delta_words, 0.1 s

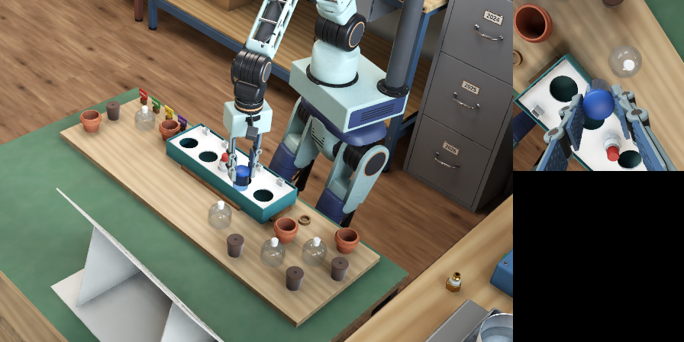R 59 1076 1322, 0 100 0, -93 -1 -37, 35. Base. Camera 1230, 5 63 77, 100 -9 0

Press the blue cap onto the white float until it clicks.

R left 12 up 10 away 36 tipaway 1 ccw 9 close 15 B500500500
